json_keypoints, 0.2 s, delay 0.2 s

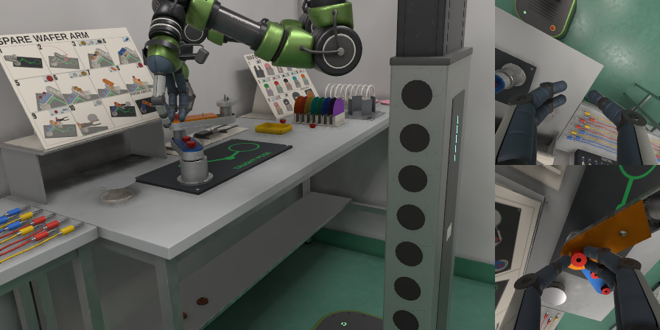R 532 163 163, 0 0 -100, -87 -49 0, 18, tips 0 -18 145, 12 18 146, -12 17 146. L 262 461 229, 0 -1 -100, -37 93 -1, 31, tips 0 25 145, 12 -24 146, -12 -24 146. Base. Camera -381 1113 403, 55 -78 -30, -82 -56 -6
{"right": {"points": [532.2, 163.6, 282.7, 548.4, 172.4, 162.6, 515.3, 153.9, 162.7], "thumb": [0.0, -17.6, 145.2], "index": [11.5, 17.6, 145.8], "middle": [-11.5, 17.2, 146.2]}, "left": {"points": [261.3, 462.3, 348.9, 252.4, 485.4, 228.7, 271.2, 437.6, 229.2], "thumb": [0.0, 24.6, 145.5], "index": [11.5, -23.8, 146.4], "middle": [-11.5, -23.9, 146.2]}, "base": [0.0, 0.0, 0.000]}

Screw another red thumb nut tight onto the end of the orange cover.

{"right": {"points": [531.2, 162.8, 281.5, 541.4, 162.9, 161.4, 519.6, 162.3, 161.6], "thumb": [0.0, -10.0, 142.1], "index": [11.5, 11.7, 144.5], "middle": [-11.5, 11.3, 144.9]}, "left": {"points": [261.3, 462.2, 349.0, 252.4, 485.1, 228.8, 271.1, 437.6, 229.3], "thumb": [0.0, 24.8, 145.5], "index": [11.5, -24.2, 146.3], "middle": [-11.5, -24.6, 146.1]}, "base": [0.0, -0.1, 0.000]}
